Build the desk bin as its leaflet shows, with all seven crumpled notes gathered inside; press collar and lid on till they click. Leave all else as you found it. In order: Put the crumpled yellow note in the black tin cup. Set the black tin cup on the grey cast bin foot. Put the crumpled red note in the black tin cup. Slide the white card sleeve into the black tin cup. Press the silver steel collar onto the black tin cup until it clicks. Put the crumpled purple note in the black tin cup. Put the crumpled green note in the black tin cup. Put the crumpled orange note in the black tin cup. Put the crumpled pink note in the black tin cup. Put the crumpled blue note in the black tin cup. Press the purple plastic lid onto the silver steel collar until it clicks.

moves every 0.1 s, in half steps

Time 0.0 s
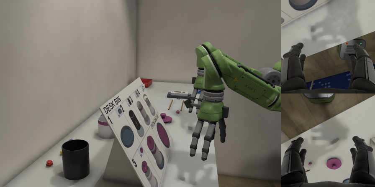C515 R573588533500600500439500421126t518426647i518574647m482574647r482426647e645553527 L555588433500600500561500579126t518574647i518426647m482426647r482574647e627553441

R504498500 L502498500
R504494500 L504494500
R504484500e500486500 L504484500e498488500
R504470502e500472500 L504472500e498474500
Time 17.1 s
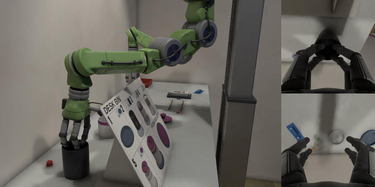C515 R491573624500600500477500403098t518443647i518557647m482557647r482443647e559535597 L450587434487599503478500403020t518519646i518483647m482482647r482518647e523519475

Li500496500
Lt500501500
hold
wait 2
L502486501499506497500t500505500i500495500m500494500r500506500
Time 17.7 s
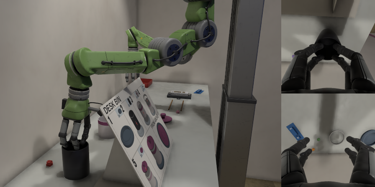C515 R491573624500600500477500403098t518443647i518557647m482557647r482443647e559535597 L450587434487599503477500403024t518520647i518480646m482481647r482519647e523519475

L502472501497514492500t500511500i500489500m500489500r500511500
L501464503496520488500t500515500i500484500m500484500r500516500
L501468503495524485500t500517500i500482500m500482500r500518500
L502482501495522485500t500517500i500482500m500482500r500518500
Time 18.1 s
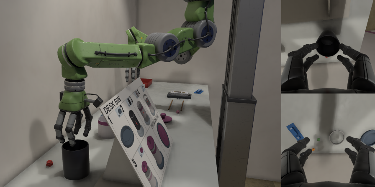C515 R491573624500600500477500403098t518443647i518557647m482557647r482443647e559535597 L450581434496600501463500407060t518539647i518462647m482463647r482537647e519515474

L502496501496518488500t500517500i500482500m500482500r500518500
Lt500514500i500485500m500485500r500515500
L504500500499504497500i500491500
L504498500m500496499r500504499
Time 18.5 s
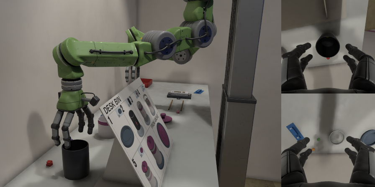C515 R491573624500600500477500403098t518443647i518557647m482557647r482443647e559535597 L451581434500600500457500410093t518555647i518446647m482446647r482554647e517513473

hold
L502500501
L503520503
L503542503
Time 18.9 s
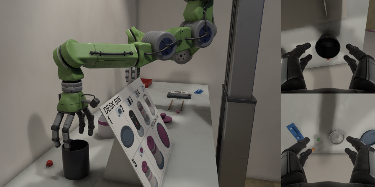C515 R491573624500600500477500403098t518443647i518557647m482557647r482443647e559535597 L451584434500600500457500410094t518555647i518445647m482445646r482555646e517514473

Re497502501 L504556502e498514499
L502558501
L502552501
L504542502
